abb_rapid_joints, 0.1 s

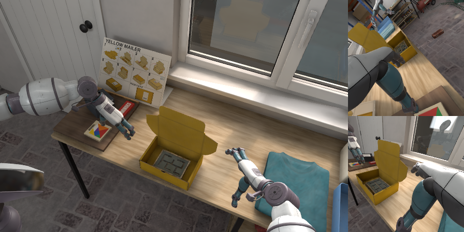R joints 75 79 -56 100 125 -39 -24, 691 -384 931, 0 50 -87, 87 42 24, 119, tips 21 -45 130, 30 159 131, 5 160 132. L joints 96 51 -73 96 102 -64 -57, 728 177 878, 11 1 -99, 4 100 2, 119, tips 21 18 149, 30 -134 151, 6 -135 152. Torso joints 421. Base. Camera 101 -394 1895, 61 27 -75, 43 -90 3
T_ROB_R: MoveAbsJ [75.0,78.7,-56.4,100.4,124.9,-38.5,-24.4], vmax, fine, tool0;
T_ROB_R: g_MoveTo 119.0;
T_ROB_R: Set_thumb [21.1,-44.6,130.3];
T_ROB_R: Set_index [30.0,159.4,130.8];
T_ROB_R: Set_middle [5.3,160.3,131.9];
T_ROB_L: MoveAbsJ [96.1,51.3,-73.1,96.1,101.9,-63.8,-57.4], vmax, fine, tool0;
T_ROB_L: g_MoveTo 119.0;
T_ROB_L: Set_thumb [21.3,18.1,149.2];
T_ROB_L: Set_index [29.8,-133.7,151.2];
T_ROB_L: Set_middle [5.8,-134.7,151.5];
Set_torso [421.4];
Set_base [0.0,0.0,0.0];

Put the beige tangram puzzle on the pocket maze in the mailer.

T_ROB_R: MoveAbsJ [75.1,78.7,-56.5,100.4,124.8,-38.6,-24.3], vmax, fine, tool0;
T_ROB_R: Set_thumb [21.4,-44.5,130.3];
T_ROB_R: Set_index [29.9,159.3,130.5];
T_ROB_R: Set_middle [5.4,160.5,131.8];
T_ROB_L: MoveAbsJ [95.2,54.3,-70.9,93.6,105.2,-67.3,-62.6], vmax, fine, tool0;
T_ROB_L: Set_thumb [21.3,15.1,151.2];
T_ROB_L: Set_index [29.8,-129.7,153.2];
T_ROB_L: Set_middle [5.8,-130.7,153.8];
Set_base [0.0,-0.1,0.0];
